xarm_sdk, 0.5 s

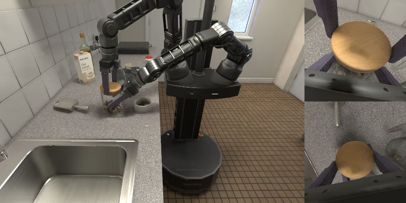R 346 -513 136, -2 -8 -100, -99 14 0, 98. L 345 -516 61, 6 -79 -60, -100 -8 1, 98. Camera 1066 -309 506, -85 -1 -53, -1 100 0
right.set_servo_cartesian([346.1, -513.0, 135.7, 179.7, -4.8, -97.8])
right.set_gripper_position(754)
left.set_servo_cartesian([344.6, -515.8, 60.9, 179.5, -52.8, -85.2])
left.set_gripper_position(760)

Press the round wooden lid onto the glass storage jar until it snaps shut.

right.set_servo_cartesian([345.2, -517.7, 127.4, 180.0, -0.2, -97.9])
right.set_gripper_position(638)
left.set_servo_cartesian([344.8, -516.0, 60.8, 179.6, -52.9, -85.2])
left.set_gripper_position(641)
